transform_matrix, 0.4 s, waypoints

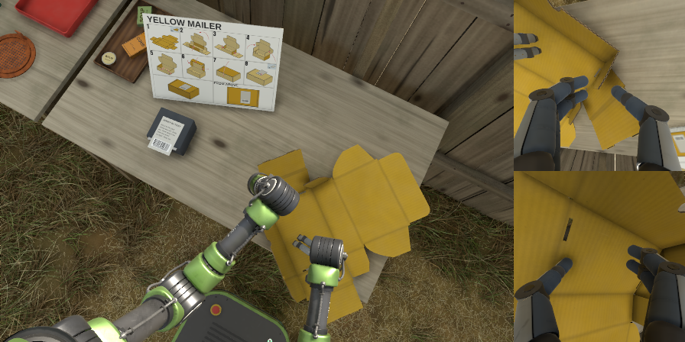R 492 -66 888, 9 38 -92, 14 91 39, 79, tips 0 -49 146, 12 48 147, -12 47 147. L 564 116 976, 7 -15 -99, 21 97 -13, 33, tips 0 26 146, 12 -24 146, -12 -24 147. Base. Camera 325 33 2179, 23 12 -96, 48 -88 0
right matrix: -0.985 0.143 0.093 0.492 0.168 0.911 0.376 -0.066 -0.031 0.386 -0.922 0.888; gripper: 0.079; thumb: 0.000 -0.049 0.146; index: 0.012 0.048 0.147; middle: -0.012 0.047 0.147
left matrix: -0.974 0.213 0.075 0.564 0.200 0.969 -0.148 0.116 -0.104 -0.129 -0.986 0.976; gripper: 0.033; thumb: 0.000 0.026 0.146; index: 0.012 -0.024 0.146; middle: -0.012 -0.024 0.147
base: 0.000 0.000 0.000

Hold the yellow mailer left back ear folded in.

right matrix: -0.985 0.146 0.089 0.490 0.169 0.906 0.388 -0.066 -0.024 0.397 -0.917 0.884; gripper: 0.082; thumb: 0.000 -0.052 0.146; middle: -0.012 0.048 0.147
left matrix: -0.796 0.605 0.019 0.664 0.594 0.786 -0.172 0.044 -0.119 -0.126 -0.985 0.966; gripper: 0.034; thumb: 0.000 0.027 0.145; index: 0.012 -0.025 0.146; middle: -0.012 -0.025 0.147
base: -0.001 -0.001 0.000
